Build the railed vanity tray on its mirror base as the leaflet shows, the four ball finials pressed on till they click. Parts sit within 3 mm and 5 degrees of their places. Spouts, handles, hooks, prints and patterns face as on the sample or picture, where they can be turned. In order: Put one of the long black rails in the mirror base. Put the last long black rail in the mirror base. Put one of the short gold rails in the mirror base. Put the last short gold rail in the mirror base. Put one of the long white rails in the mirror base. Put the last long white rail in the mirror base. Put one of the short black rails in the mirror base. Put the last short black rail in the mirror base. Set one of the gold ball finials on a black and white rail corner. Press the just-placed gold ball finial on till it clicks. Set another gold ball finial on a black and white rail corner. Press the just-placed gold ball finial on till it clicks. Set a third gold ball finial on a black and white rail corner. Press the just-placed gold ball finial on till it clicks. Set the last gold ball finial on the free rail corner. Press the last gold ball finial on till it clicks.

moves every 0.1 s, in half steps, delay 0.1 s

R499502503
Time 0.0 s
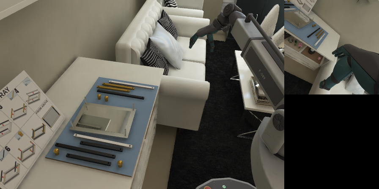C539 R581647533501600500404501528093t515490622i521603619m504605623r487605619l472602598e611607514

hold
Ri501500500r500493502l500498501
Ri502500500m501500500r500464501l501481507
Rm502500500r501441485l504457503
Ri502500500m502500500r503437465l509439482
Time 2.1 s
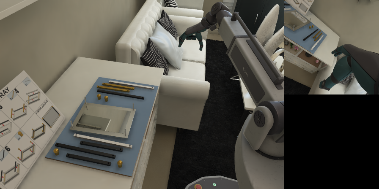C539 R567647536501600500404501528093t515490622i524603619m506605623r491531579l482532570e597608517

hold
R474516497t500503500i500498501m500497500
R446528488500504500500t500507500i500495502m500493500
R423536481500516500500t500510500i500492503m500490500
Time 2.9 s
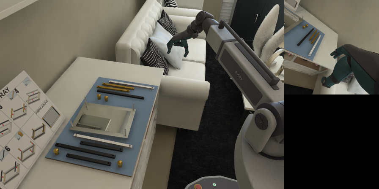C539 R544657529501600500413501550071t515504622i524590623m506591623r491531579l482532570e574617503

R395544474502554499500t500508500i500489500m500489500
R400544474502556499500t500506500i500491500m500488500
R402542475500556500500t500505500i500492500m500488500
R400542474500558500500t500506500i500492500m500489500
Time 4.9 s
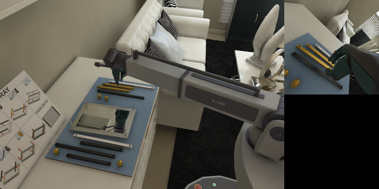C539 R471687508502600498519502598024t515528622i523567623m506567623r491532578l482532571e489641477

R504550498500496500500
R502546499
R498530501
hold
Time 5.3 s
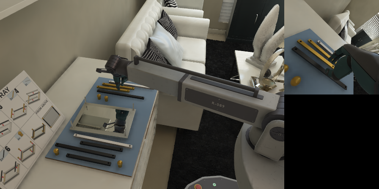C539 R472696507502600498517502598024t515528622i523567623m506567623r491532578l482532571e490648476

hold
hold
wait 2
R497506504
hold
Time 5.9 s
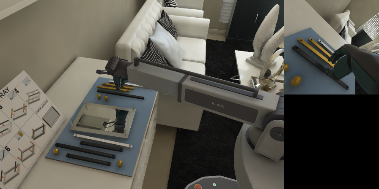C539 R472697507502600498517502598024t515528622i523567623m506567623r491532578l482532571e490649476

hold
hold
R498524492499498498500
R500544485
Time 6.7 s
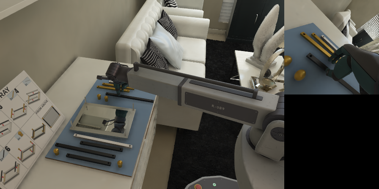C539 R472704504502600497516502599023t515529621i523567623m506567623r491532578l482532571e490655474

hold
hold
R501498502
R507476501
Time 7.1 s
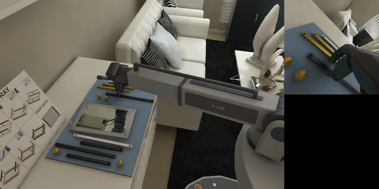C539 R473704504503600497517503599024t515528622i523567623m506567623r491532578l482532571e490654474

R528466494
R552470484
R558484482
R549496486
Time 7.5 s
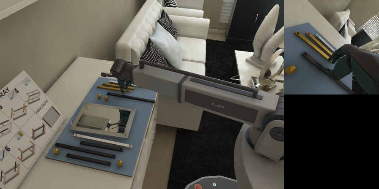C539 R482697502503600498517502599024t515528622i523567623m506567623r491532578l482532571e499649471

R528504494
hold
hold
hold
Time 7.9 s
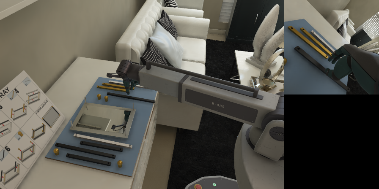C539 R486697501503600498517502599024t515528622i523567623m506567623r491532578l482532571e503649470

R504522489500502500500
R511540482502504499500
R508548485502504499500
R502542495
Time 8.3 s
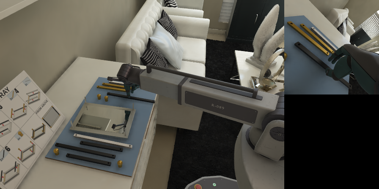C539 R487703498503600499519501598024t515528622i523567623m506567623r491532578l482532571e504654467

R500528500
hold
hold
Rt499500500
hold
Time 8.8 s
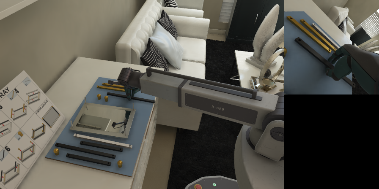C539 R488706498503600498519501598024t516528622i523567623m506567623r491532578l482532571e504656467

R496504502
R496502502t499502500m500499500
Rt500505500i500497500m500496500
hold
R498502501t500505500i500497500m500496500
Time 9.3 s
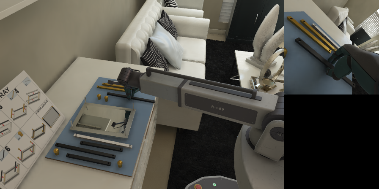C539 R487705498503600498519501598019t515531622i523565623m506565623r491532578l482532571e504656467

Rt500504500i500497500m500496500
Rt500504500i500497500m500496500
R499504503t500499500i500496500m500496500
Ri500496499m500501500
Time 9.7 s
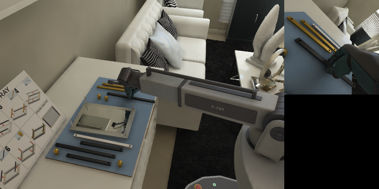C539 R487705498503600499519501598012t515533622i524561623m506560623r491532578l482532571e504655466

Ri500495499m500501500
Rt500503499i500501500m500499500
Rt501509498i500499500m500496499r500499497l501500498
Rr500499496l502499496
Ri499497500r500499496
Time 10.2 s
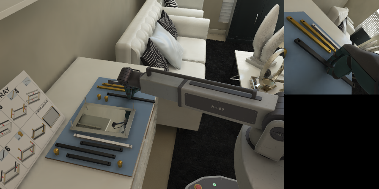C539 R487705498503600499519501598011t515534622i524561623m506560623r491531577l482532570e504655467

Rt500506498m500496498r500499496l501499496
Rr500499496l501500497
Ri500497499r500499496l501500497
Rr500499496l501500497
hold
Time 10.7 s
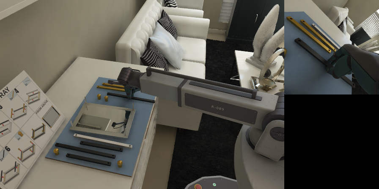C539 R487705498503600499519501598011t515535622i523560622m506560623r492530572l483531564e504655467

R498510501r500500496
R498516501
hold
R496512502
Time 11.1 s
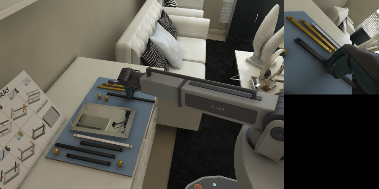C539 R488706498503600499519501598010t515535622i524560622m506560622r492529569l483531561e504656467

R496500502
R498486501
R498462501
R498442501
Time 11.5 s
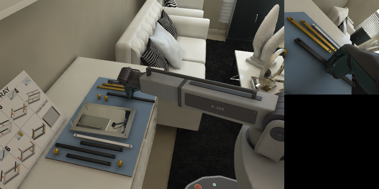C539 R487703498503600498519501598011t515534622i524560622m506560622r492530569l483531561e504652466

R493426494
R486422480
R469444448
R454476420497498499500
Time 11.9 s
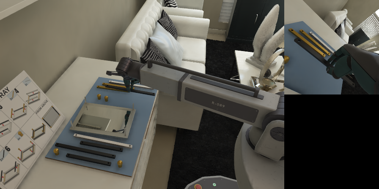C539 R486687495503600499519501598011t515534622i524560622m506560622r492530569l483531561e502639462

R447496405
R446502404497498499500
R446504404497496499500
R444504405
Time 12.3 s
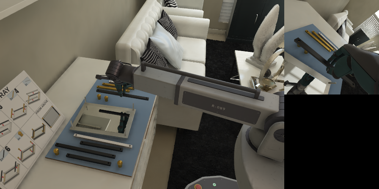C539 R475685474503600498517502598011t515534622i524560622m506560622r492530569l483531561e493638445

R444504403497496499500
R444504405
R447504406497498499500
R449504409497498499500t502506498r500500497
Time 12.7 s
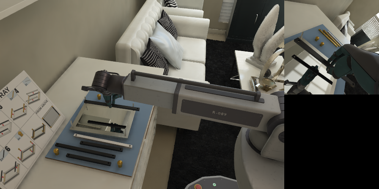C539 R465685456503600497515502599011t515534622i524560622m506560622r492530569l483531561e485637432

R453506418497498499500
R458510429497498499500
R468514445
R476516463
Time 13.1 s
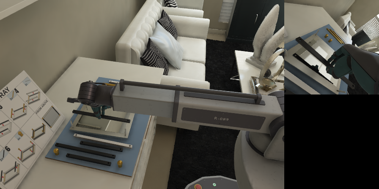C539 R455686436504600496514503599011t516534622i524560622m506559622r492529569l483531561e475638415

R487514482
hold
hold
hold
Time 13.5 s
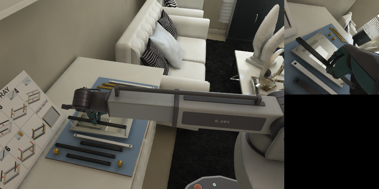C539 R453688432504600496514503599011t516534622i524560622m506559622r492529569l483531561e474639413

R499504503500494500500
R501506502501490502500
R503508501t500506498m500497500
R501508502
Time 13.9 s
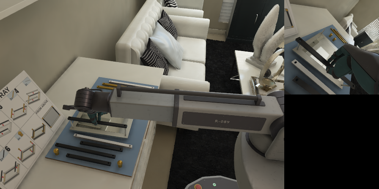C539 R454688432503600497510503599011t516534622i524560622m506559622r492529569l483531561e476639413

hold
R496506502
R496504502
hold
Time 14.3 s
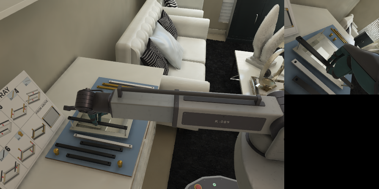C539 R454689432503600497509503600011t516534622i524560622m507559623r492529569l483531561e476640413

R499502503501500497500
R496504502504500494500
R496504500505500491500
R496504500503500492500
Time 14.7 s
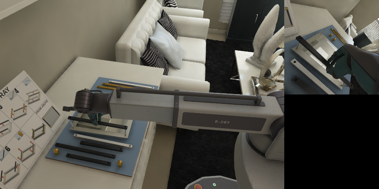C539 R454689432507600499510500600011t516534622i524560622m507559624r492529569l483531561e474640412

hold
hold
hold
R496506502497500499500
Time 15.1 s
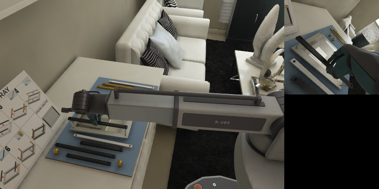C539 R454689432508600499510500600011t516534622i524560622m507559624r492529569l483531561e474640411

R496510502t499506498m499496498
R496510502
R498512501
R499514503
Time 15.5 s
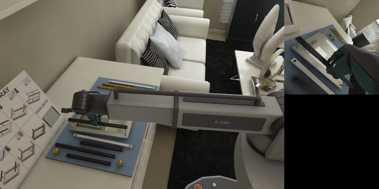C539 R454690432509600498510501600011t515534622i524560622m506559623r492529569l483531561e473641412

R499512503
hold
hold
hold
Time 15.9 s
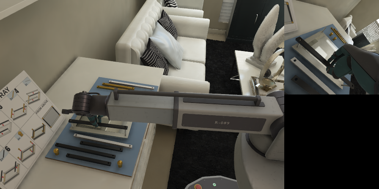C539 R454691432509600498510501600011t515534622i524560622m506559623r492529569l483531561e474642412

R496506502
R497506499499502498500
hold
hold
R496504502500500500500
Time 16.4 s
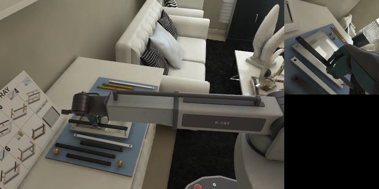C539 R454691432509600498511501599011t515534622i524560622m506559623r492529569l483531561e473642412

hold
hold
hold
R498518501
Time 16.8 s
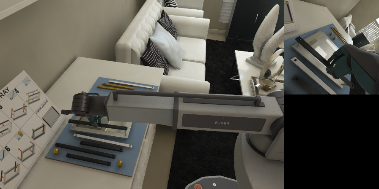C539 R453691432509600498511501599011t515534622i524560622m506559623r492529569l483531561e473642411

R499534503
R497542504
R497540504
R498538501
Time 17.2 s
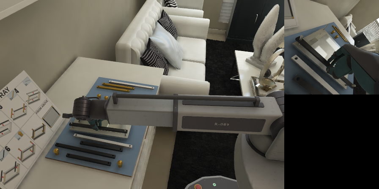C539 R454699432509600498511501599011t515534622i524560622m506559623r492529569l483531561e473648411

R498532501
R499518503
R499510503
hold
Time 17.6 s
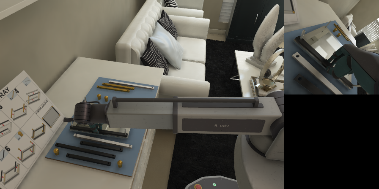C539 R454702432509600498511501599011t515534622i524560622m506559623r492529569l483531561e473651411

hold
Rt500503499i500499500m500498499r500500499l500500501
R496504502t500501500i501500500m500500501r500500501l500500501
R496502502t500499500i500501500m500501500r499500500l501500500
R499500503i500501500m500501500r500500499l501500500
R499496503t500499500i499501500m500502500r500500499
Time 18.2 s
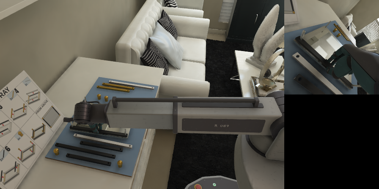C539 R453702432509600498511501599013t515533622i524561622m506560624r492529569l483531561e473651411

R499490503t500499500i500502500m500502500
R498486501t500495500i500506500m500506500r500500502l500500502
R496482502m500506500r499501503l500501506
R496478502i500504501
